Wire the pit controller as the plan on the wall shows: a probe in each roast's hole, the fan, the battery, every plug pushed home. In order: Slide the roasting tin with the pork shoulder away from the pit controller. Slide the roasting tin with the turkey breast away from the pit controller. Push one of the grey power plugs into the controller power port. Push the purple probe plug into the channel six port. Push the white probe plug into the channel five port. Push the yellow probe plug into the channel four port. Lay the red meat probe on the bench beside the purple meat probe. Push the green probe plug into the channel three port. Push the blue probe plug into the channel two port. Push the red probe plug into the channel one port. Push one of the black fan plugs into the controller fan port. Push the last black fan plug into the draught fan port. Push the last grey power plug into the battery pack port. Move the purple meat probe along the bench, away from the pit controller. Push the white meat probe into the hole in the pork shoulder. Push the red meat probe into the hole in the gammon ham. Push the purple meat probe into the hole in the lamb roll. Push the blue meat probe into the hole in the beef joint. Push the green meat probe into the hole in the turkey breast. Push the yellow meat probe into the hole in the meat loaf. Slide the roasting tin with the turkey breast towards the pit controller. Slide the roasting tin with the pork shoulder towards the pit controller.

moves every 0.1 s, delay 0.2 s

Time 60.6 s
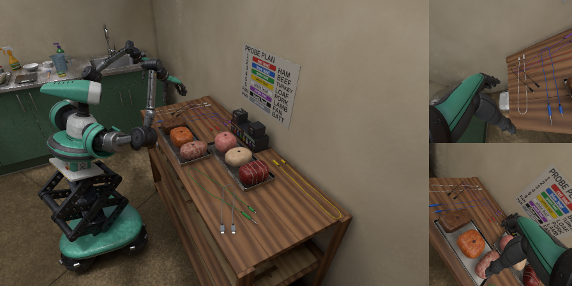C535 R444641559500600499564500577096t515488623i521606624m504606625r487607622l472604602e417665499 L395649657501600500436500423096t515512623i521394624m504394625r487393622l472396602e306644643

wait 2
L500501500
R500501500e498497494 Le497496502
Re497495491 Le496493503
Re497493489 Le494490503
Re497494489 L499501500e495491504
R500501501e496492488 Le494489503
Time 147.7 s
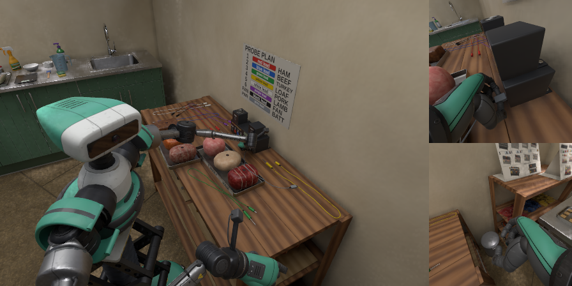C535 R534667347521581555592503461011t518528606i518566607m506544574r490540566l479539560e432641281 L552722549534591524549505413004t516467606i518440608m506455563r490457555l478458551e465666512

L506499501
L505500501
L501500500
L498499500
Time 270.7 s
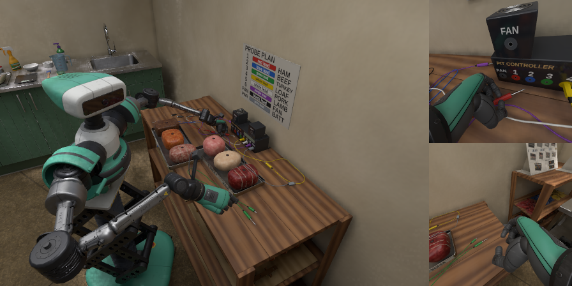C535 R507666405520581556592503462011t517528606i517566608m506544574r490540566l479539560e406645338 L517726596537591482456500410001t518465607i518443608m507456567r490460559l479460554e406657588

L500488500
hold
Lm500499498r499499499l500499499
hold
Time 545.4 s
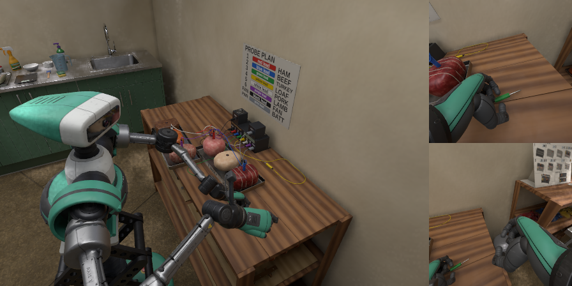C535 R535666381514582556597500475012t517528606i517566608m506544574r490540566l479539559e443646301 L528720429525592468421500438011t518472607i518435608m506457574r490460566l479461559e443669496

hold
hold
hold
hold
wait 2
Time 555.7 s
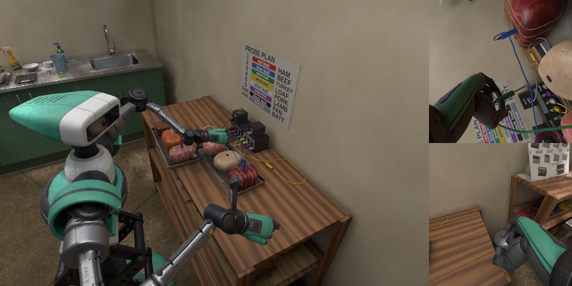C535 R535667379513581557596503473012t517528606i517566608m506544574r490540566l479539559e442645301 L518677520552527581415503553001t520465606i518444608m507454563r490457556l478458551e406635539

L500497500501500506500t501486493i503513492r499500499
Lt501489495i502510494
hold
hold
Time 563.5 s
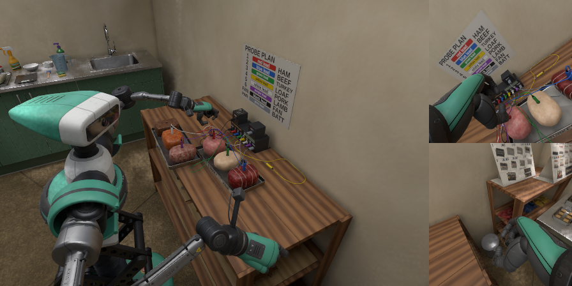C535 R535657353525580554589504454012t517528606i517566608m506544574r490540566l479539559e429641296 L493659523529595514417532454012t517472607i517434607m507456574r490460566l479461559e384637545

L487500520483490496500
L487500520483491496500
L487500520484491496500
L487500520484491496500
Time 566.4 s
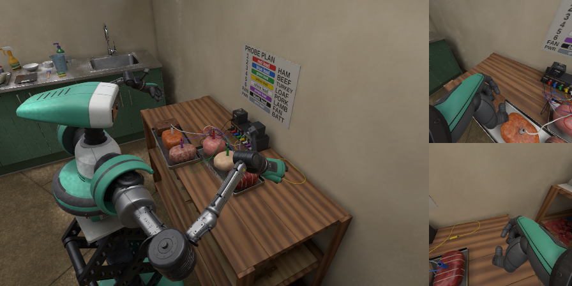C535 R550657442499580559600504497012t517528606i517566608m506544574r490540566l479539559e480641345 L416659590558581490488496401012t517472607i517434607m507456574r490460566l479461559e309644537

B512517580
B512516575
B510514569
B509513560
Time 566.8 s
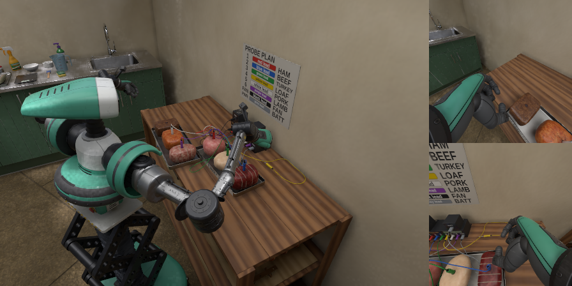C535 R542657487485581557598504520012t517528606i517566608m506544574r490540566l479539559e496641376 L378659601559581503511496401012t517472607i517434607m507456574r490460566l479461559e286644525

R500499498500500500500 B508511551
R500499498 B507509541
B504506531
B503504519
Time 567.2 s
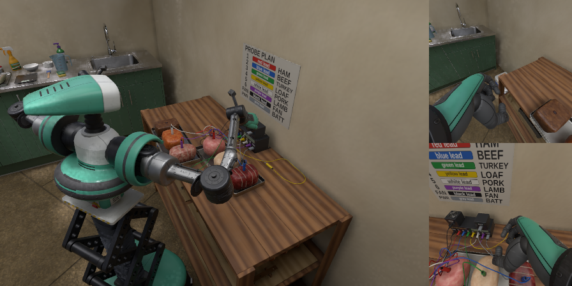C535 R531657516477581554594504534012t517528606i517566608m506544574r490540566l479539559e503641399 L352659603557581512526496403012t517472607i517434607m507456574r490460566l479461559e273644514

hold
hold
hold
hold
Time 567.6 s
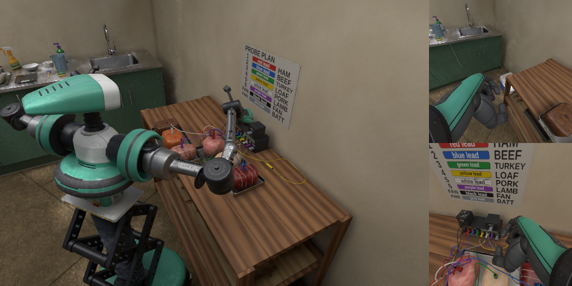C535 R528657522475581554593504538012t517528606i517566608m506544574r490540566l479539559e504641404 L346659603557581514529496404012t517472607i517434607m507456574r490460566l479461559e270644512

hold
R498499501
R490499507500497500500
R480499514500494500500
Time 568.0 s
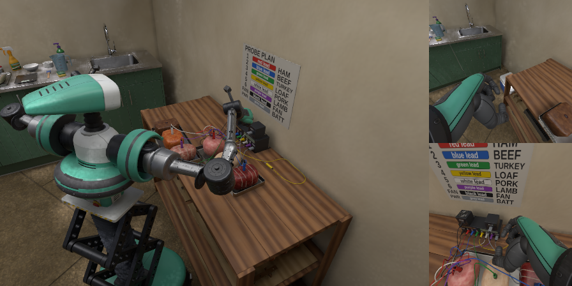C535 R528657521475581554593504537012t517528606i517566608m506544574r490540566l479539559e504641404 L346659603557581514529496404012t517472607i517434607m507456574r490460566l479461559e270644512

R469499523500491500500
R461497529500489500500
R457497531500488500500
R456497531500488500500
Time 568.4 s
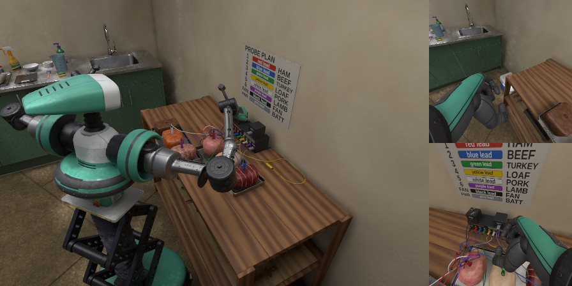C535 R517656529469581551588504548012t517528606i517566608m506544574r490540566l479539559e506642411 L346659603557581514529496404012t517472607i517434607m507456574r490460566l479461559e270644512

R457497531500487500500
R457498531500487500500
R457498531500488500500
R459497530500489500500e503504539
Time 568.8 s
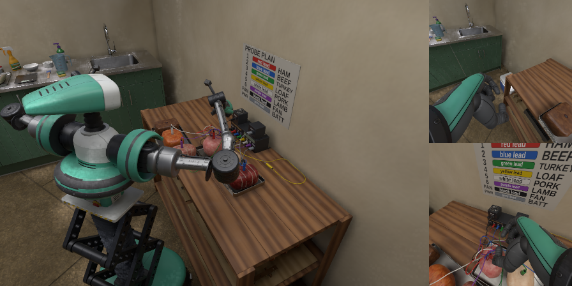C535 R499655542461581544578504563012t517528606i517566608m506544574r490540566l479539559e510646425 L346659603557581514529496404012t517472607i517434607m507456574r490460566l479461559e270644512

R466497525500490500500
R475498518501492500500
R486500509
hold
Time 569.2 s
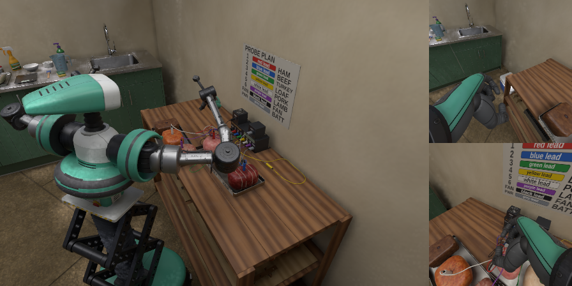C535 R485654552455581538568504573012t517528606i517566608m506544574r490540566l479539559e511647438 L346659603557581514529496404012t517472607i517434607m507456574r490460566l479461559e270644512

R500500499500500500500
hold
hold
R512499495499501500500
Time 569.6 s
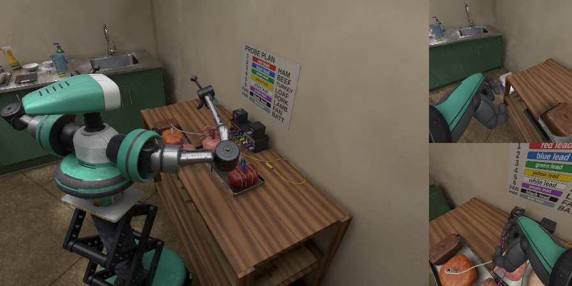C535 R483654553455581538568503574012t517528606i517566608m506544574r490540566l479539559e511647439 L346659603557581514529496404012t517472607i517434607m507456574r490460566l479461559e270644512

R526499489499503499500
R540499483499504499500
R548500479499505498500
R552499477498505498500
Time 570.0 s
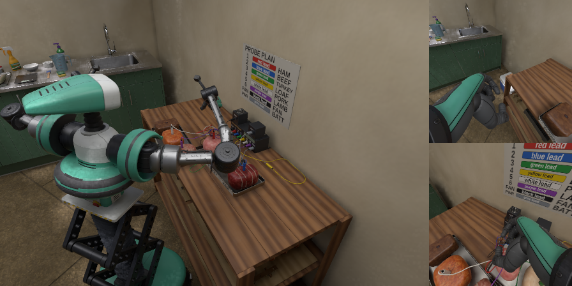C535 R492654549457582538570504571012t517528606i517566608m506544574r490540566l479539559e511647434 L346659603557581514529496404012t517472607i517434607m507456574r490460566l479461559e270644512

R553499477498505498500
R552499478498505498500
R552499478498505498500
R552500477498506498500
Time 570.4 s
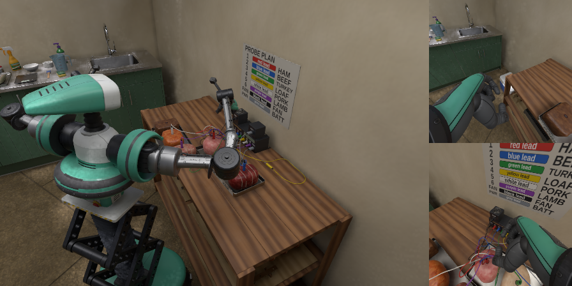C535 R514654540462584539575503566012t517528606i517566608m506544574r490540566l479539559e510645425 L346659603557581514529496404012t517472607i517434607m507456574r490460566l479461559e270644512

R553500477498506498500
R552500477498505498500
R552500478498505498500
R552502478498505498500
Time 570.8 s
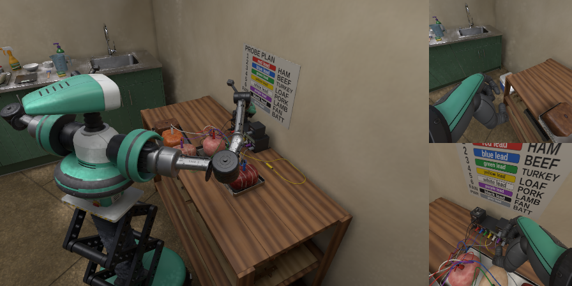C535 R535654531466586539580503560012t517528606i517566608m506544574r490540566l479539559e509645420 L346659603557581514529496404012t517472607i517434607m507456574r490460566l479461559e270644512

R551506478498506497500
R549514479498506497500
R546523480498506497500
R539533483498505498500
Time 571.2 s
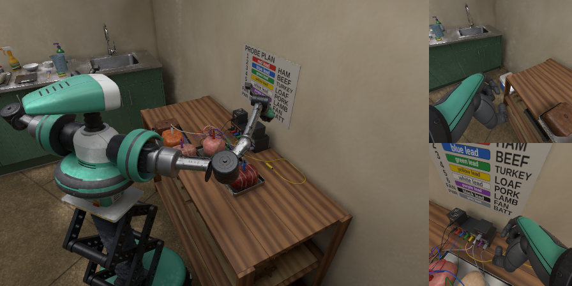C535 R556657522472588539584503554012t517528606i517566608m506544574r490540566l479539559e509645420 L346659603557581514529496404012t517472607i517434607m507456574r490460566l479461559e270644512

R530543487498505498500
R519550492498506498500
R510554495498506497500
R503556498498505497500
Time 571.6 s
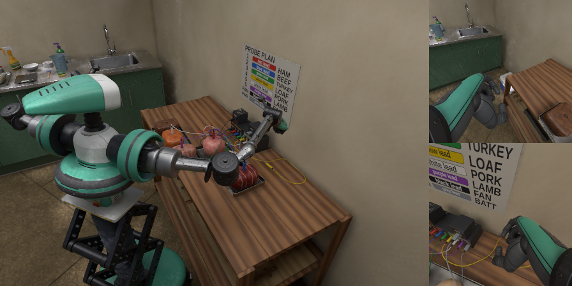C535 R569674516477589539588502548012t517528606i517566608m506544574r490540566l479539559e509646418 L346659603557581514529496404012t517472607i517434607m507456574r490460566l479461559e270644512

R500557499498505498500
R499556500498505498500
R499556500499504498500
R499552500499503499500
